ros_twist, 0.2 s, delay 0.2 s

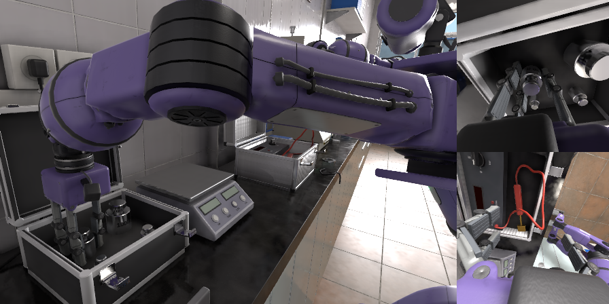R 435 -326 253, 0 0 -100, -100 0 0, 128. L 662 435 55, 0 0 -100, -1 -100 0, 40. Camera 179 680 390, 50 -83 -27, -85 -52 4

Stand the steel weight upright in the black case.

right_twist: {linear: {x: 0.000, y: 0.000, z: 0.000}, angular: {x: 0.00, y: 0.00, z: 0.00}}
right_gripper: {position: 0.128}
left_twist: {linear: {x: 0.000, y: 0.000, z: 0.010}, angular: {x: 0.00, y: 0.00, z: 0.00}}
left_gripper: {position: 0.054}
